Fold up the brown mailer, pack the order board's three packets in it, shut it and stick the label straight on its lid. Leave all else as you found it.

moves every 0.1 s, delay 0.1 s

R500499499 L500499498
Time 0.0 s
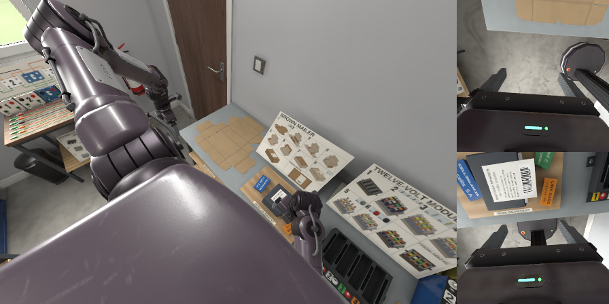C555 R556671285500600500563500422110e537622196 L421646393500600500563500422110e421526334 E551555

B500501500
B500505500
B500509500
B500514500
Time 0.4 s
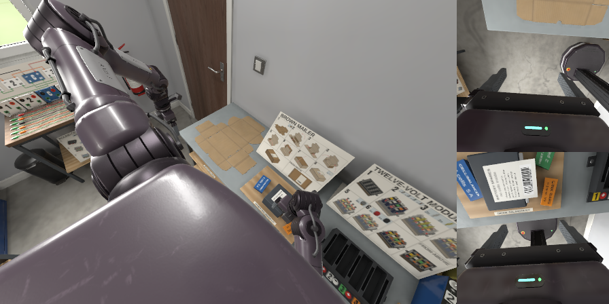C555 R556671286500600500563500422110e536622197 L421646393500600500563500422110e420526335 E551555

B499519501
R499500499 B499523501
B500527501
B500531500
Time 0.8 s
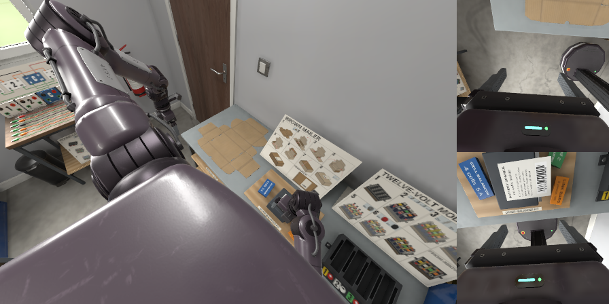C555 R556671285500600500563500422110e538622196 L421647393500600500563500422110e421526333 E551555

B499535500
B499538501
R499499499 B499541501
B499544501
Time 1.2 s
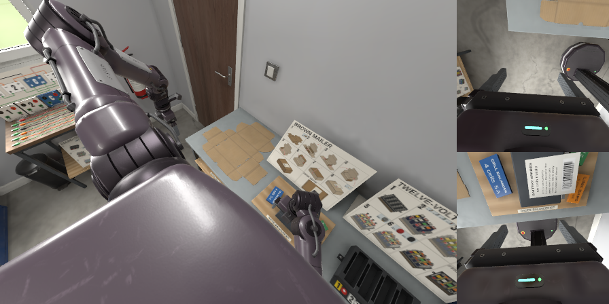C555 R556671285500600500563500422110e538622195 L421646393500600500563500422110e422526333 E551555

B499547501
B499549501
B499551501
B499552501
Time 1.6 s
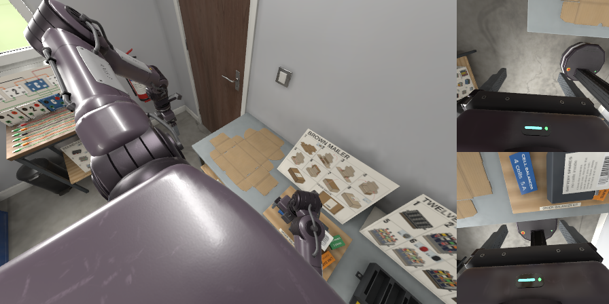C555 R556671285500600500563500422110e537622196 L421646393500600500563500422110e420526334 E551555

B499554501
B499555501
B499555501
B499555501
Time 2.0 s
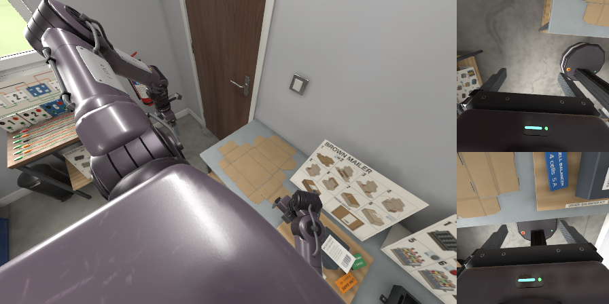C555 R556671285500600500563500422110e539622194 L421646393500600500563500422110e423526332 E551555

B499554501
B499554501
B499553501
B499551501
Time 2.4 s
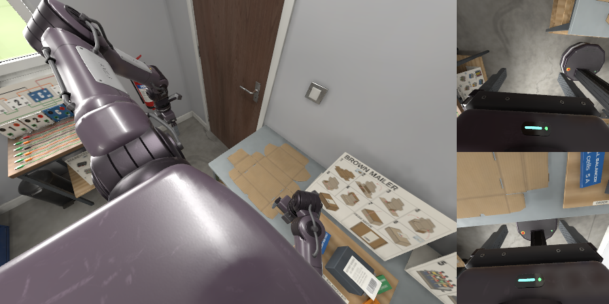C555 R556671285500600500563500422110e537622196 L421646393500600500563500422110e421526334 E551555

B499549501
B499547501
B499544501
B499541501
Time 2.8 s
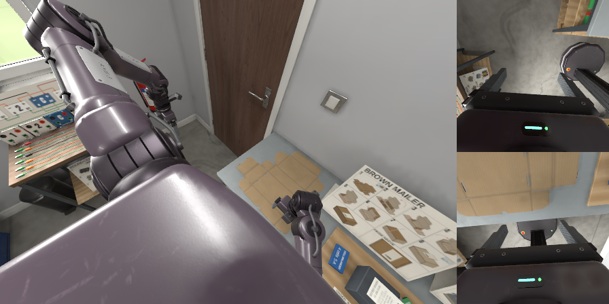C555 R556671285500600500563500422110e539622194 L421647392500600500563500422110e422525332 E551555

B499538501
B499535501
B499531501
B500527501
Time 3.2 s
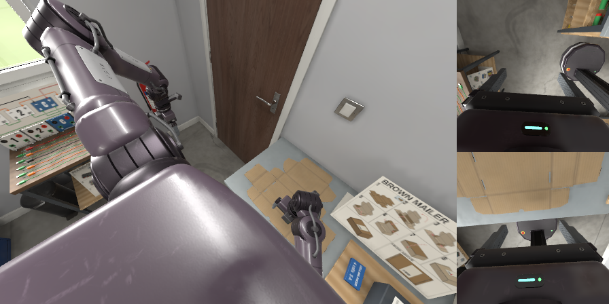C555 R556671285500600500563500422110e537622196 L422647392500600500563500422110e421525333 E551555

B500523500
B500519500
B500514500
B500509500
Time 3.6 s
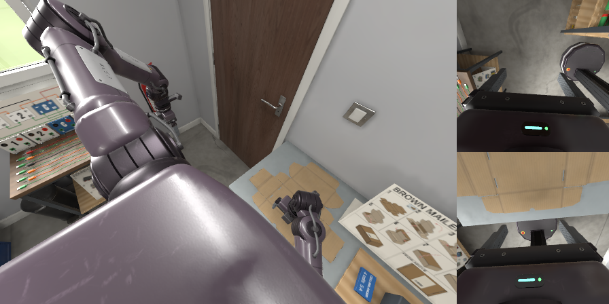C555 R557671285500600500563500422110e537622195 L422647392500600500563500422110e421525333 E551555

B500505500
hold
hold
hold
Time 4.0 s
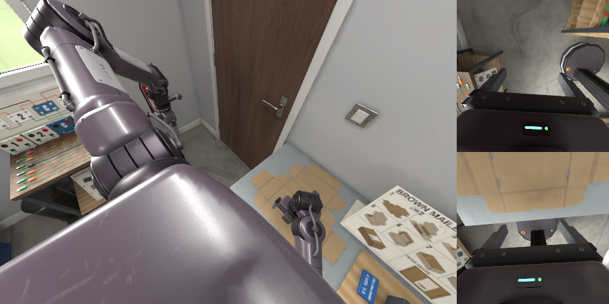C555 R556671285500600500563500422110e537622196 L422646392500600500563500422110e421525333 E551555

hold
hold
R499500499
R500504498e501505502 L500504498e500507501
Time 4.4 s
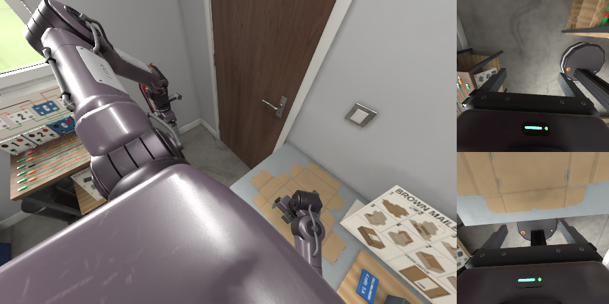C555 R556671285500600500563500422110e537622196 L421647393500600500563500422110e421526334 E551555

R500512498e501513502 L500511498e500515501
R500520498e500519502 L500519497e500523501
R500524499e500521502 L500523498e500526502
R500525499e501521502 L500524499e500527502
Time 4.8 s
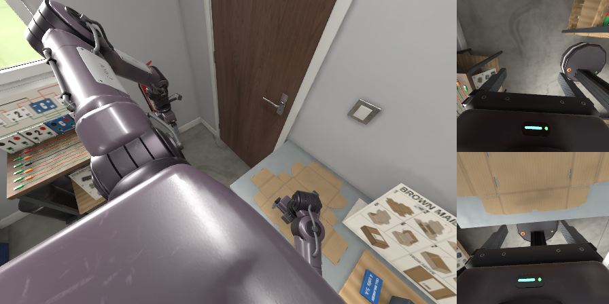C555 R556672285500600500563500422110e537622196 L421648393500600500563500422110e420526334 E551555

R500522499e501520502 L500522499e500525502
R500516498e501520502 L500516498e501520500
R500508498e500516502 L500507498e501513499
hold
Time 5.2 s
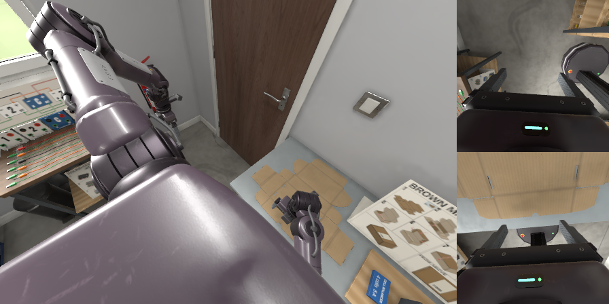C555 R556672285500600500563500422110e537621196 L421647392500600500563500422110e421526334 E551555

hold
hold
hold
hold
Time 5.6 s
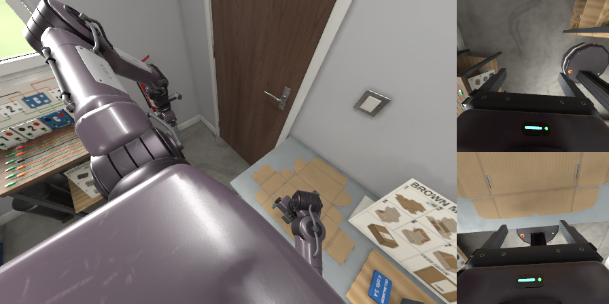C555 R556671285500600500563500422110e537622196 L421646393500600500563500422110e421526334 E551555

E490501
E466502
E433503
E400505
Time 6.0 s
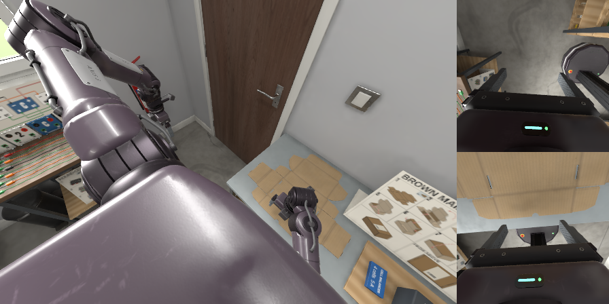C555 R552671289500600500569500427110e539622200 L409646386500600500569500427110e413526328 E547555

L500499498 E375506
E360507
E358507
E369507
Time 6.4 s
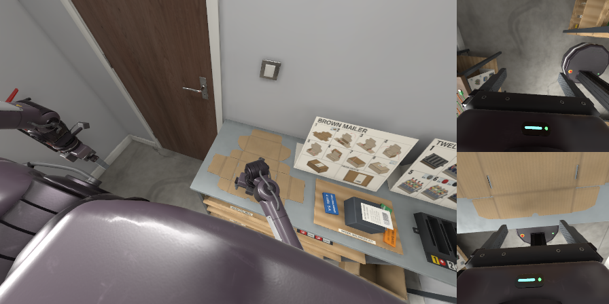C556 R514670310500600500596500473110e550621227 L342646321500600500596500473110e375525272 E516557

E392506
E425504
hold
hold
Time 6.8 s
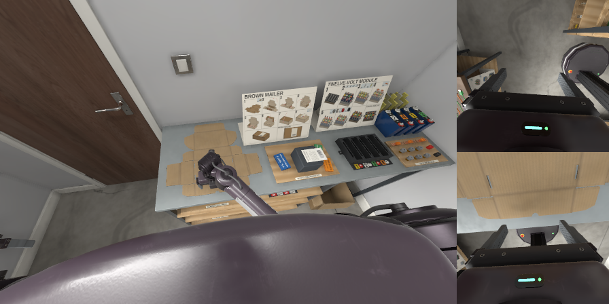C558 R478670311500600500598500517110e547621251 L319645245500600500598500517110e370525216 E490558

hold
hold
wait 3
R501499500
R499499504502500500500
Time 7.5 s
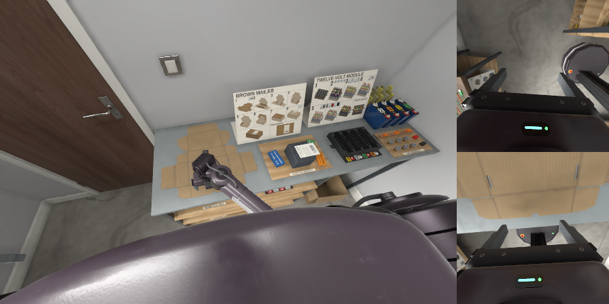C558 R476670310500600500598500521110e546621253 L318645239500600500598500521110e371525211 E488558

R495498512506499501500
R492496521510497502500
R488493528513496504500
R484491533516496505500
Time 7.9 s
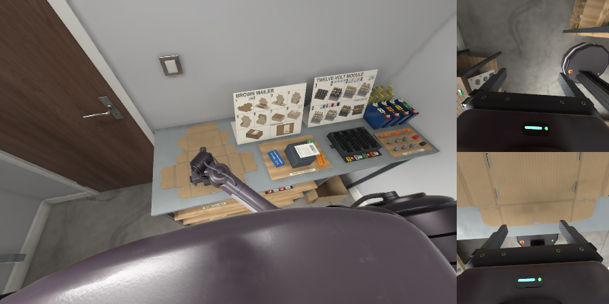C558 R472668319497599513597500524110e548620260 L318645239500600500598500521110e371525211 E488558

R481489536518494507500e509493536
R479488538517492508500e511489541
R481488536515491509500e511485543
R484490533513491509500e513481545
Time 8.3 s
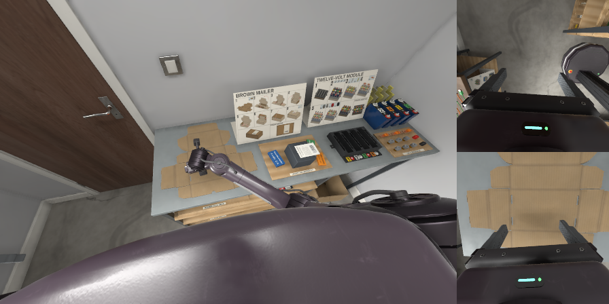C558 R463664333486593535594502533110e551618272 L319645239500600500598500521110e371525211 E488558

R492493529509490508500e515477545
R502496525504491506500e516472544
R513500523499492504500e516468542
R526503521495495501500e516466539
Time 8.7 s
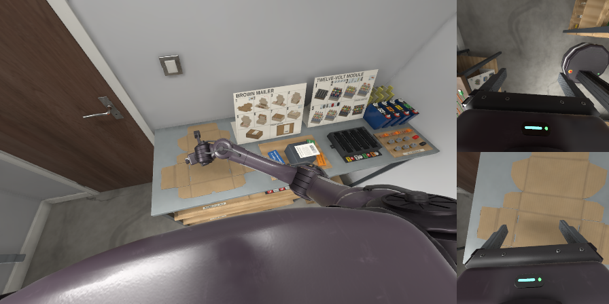C558 R462662347471586541588508547110e560604295 L318645239500600500598500521110e371525211 E488558

R538503520491499499500e516464534
R547502519489502496500e516463529
R553499517488505495500e514463525
R556495514487508494500e513466520
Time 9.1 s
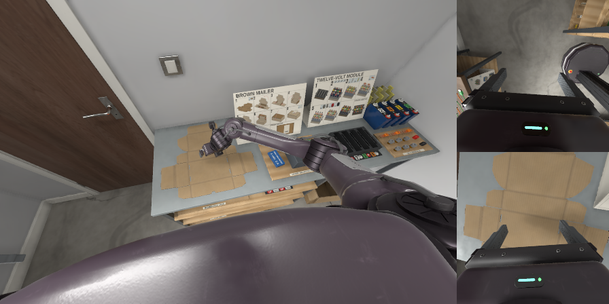C558 R481663355475593528589510544110e569588308 L318646238500600500598500521110e370525211 E488558

R555492512488510493500e511470516
R550491509490511493500e509474512
R542490506491510494500e506478509
R532491504493508496500e504484506
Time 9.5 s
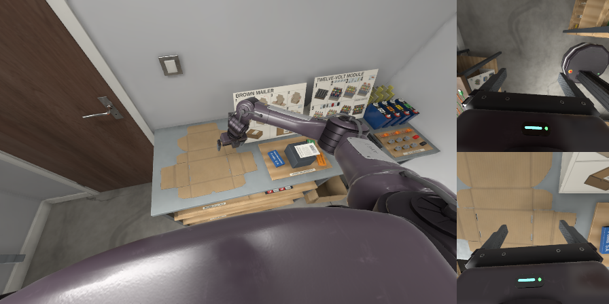C558 R500660360487598517595508530110e573579312 L318645238500600500598500521110e370525211 E488558

R521494502496506497500e501490504
R510497500
hold
R501499499500500500500
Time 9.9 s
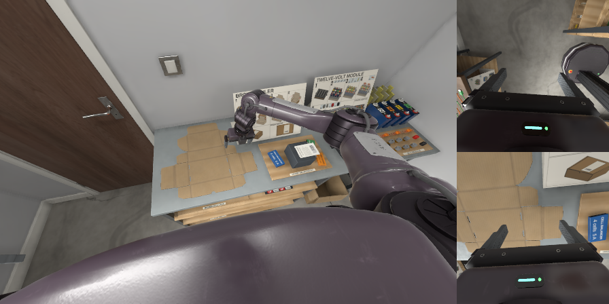C558 R508658361491599512597506523110e575574314 L318645238500600500598500521110e370525211 E488558

hold
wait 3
R502499499
R502499498
hold
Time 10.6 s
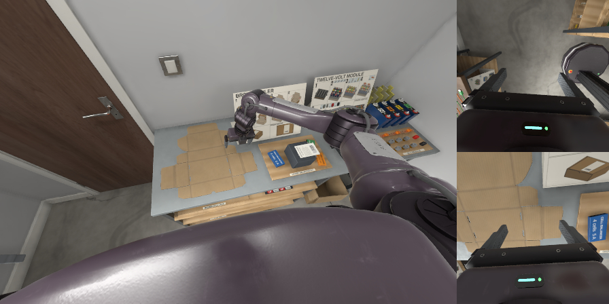C558 R508658361491599512597506523110e575574314 L318645238500600500598500521110e370525211 E488558

hold
hold
R501501501500500500460 L511501510500500500460
R500503502500500500460 L523504522501500500460
R500504503500500500460 L532507532501500500460
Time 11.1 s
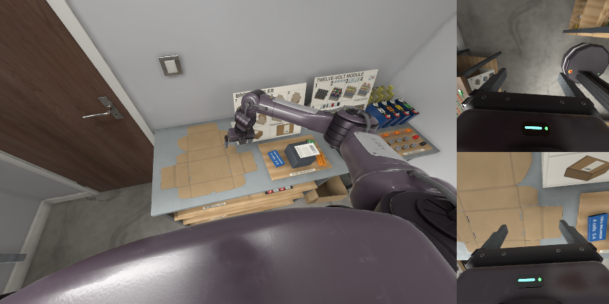C558 R508658361491599512597506522110e575574314 L321646242500600500598500521110e370525211 E488558

R501505504 L537508538501500500500
R500506504499500500460 L540509541501500500500
R499506504499500500467 L542509542502500499460
R499506505 L542509542502500499461
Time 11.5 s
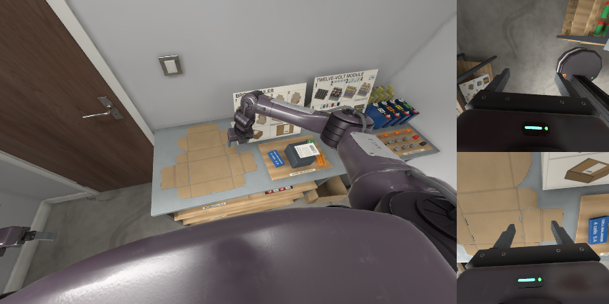C558 R507661363492599511597506522070e573574314 L335650256500600501598499521089e369528211 E488558

R499507506 L541509543
R499508506 L541509542501500500500
R499509506499500500500 L541510542
R499510507 L542510543502500499500
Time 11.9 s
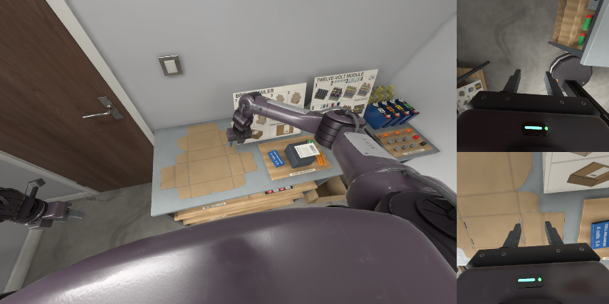C558 R506665366492599511597506522050e568576315 L354655278501600503598498521050e367550213 E488558

R498510508 L542509543
R499511507 L541509542501500500500
R499512507499500500500 L542509543502500500500e512544535
R499512506 L542509543e511528540
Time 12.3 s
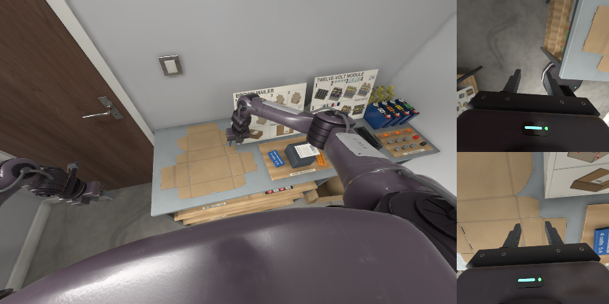C558 R505670369492599510597506522050e563577315 L372659297502600506598497521050e371573224 E488558

R499512506 L542509543e511519544
R500512504 L541509543502500500500e515518545
R499512503 L541509542e520520543
R500510502 L541509542502500499500e524520544
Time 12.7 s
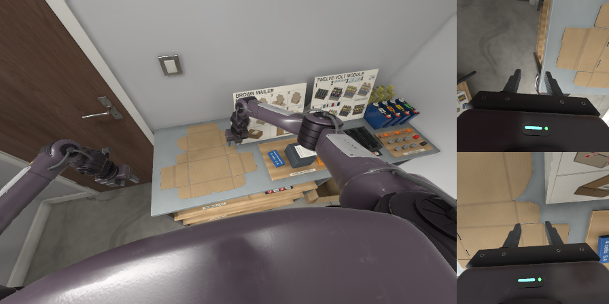C558 R504675372492599509597506522050e558578315 L388663314502600507598496521050e375579237 E488558

R500510500 L541509542
R500509500 L541509542502500500500
R500509500 L542509543
R501508499 L541510543502500500500
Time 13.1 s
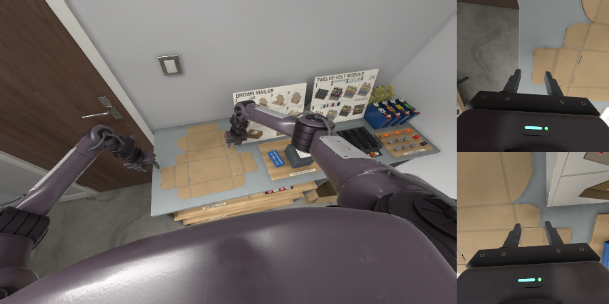C558 R504680373492599509597506522050e553580314 L408668335503600509598495521050e389587260 E488558

R501507499 L540512541
R500506499 L534519535
R500505498 L526527528501500500500
R500504498 L514530516
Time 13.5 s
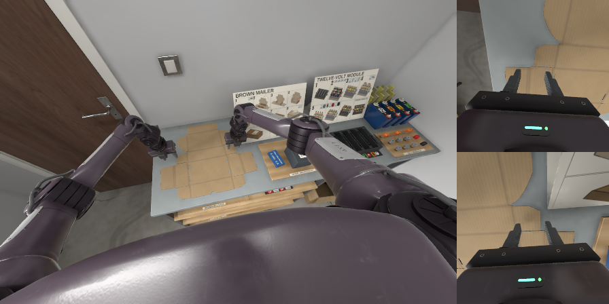C558 R503684373492599509597506522050e550581313 L423676352503599510598495521050e406588275 E488558

R500502498 L505526505
R500500498 L500514500
R501499498 L499504498
hold
